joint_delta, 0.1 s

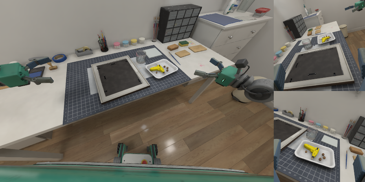R joints 141 53 -3 126 103 -50 -13, 509 -320 991, 78 62 -8, 62 -78 9, 116. L joints 149 30 -35 124 76 -82 9, 412 370 1033, 54 -83 -14, -84 -53 -8, 116. Torso joints 283. Base. Camera 117 2 1279, 61 2 -79, 3 -100 0

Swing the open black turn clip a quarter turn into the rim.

R501500500500500501501500 L499500500500500500500500
